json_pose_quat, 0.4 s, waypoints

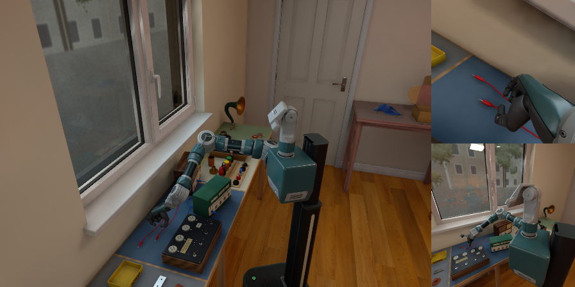R 676 -47 47, 10 20 -97, 89 -45 0, 11, tips 17 28 106, 18 65 107, 7 43 74, -10 41 66, -21 39 60. Base. Camera 613 1136 1084, -17 -88 -45, -98 20 -1
{"arm": {"position": [0.676, -0.047, 0.047], "rotation": [0.060, -0.847, -0.519, -0.096], "gripper": 0.011, "thumb": [0.017, 0.028, 0.106], "index": [0.018, 0.065, 0.107], "middle": [0.007, 0.043, 0.074], "ring": [-0.010, 0.041, 0.066], "little": [-0.021, 0.039, 0.060]}, "base": [0.000, 0.000, 0.000]}

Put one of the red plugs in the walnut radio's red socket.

{"arm": {"position": [0.688, -0.021, 0.009], "rotation": [0.060, -0.840, -0.531, -0.097], "thumb": [0.017, 0.028, 0.107]}}
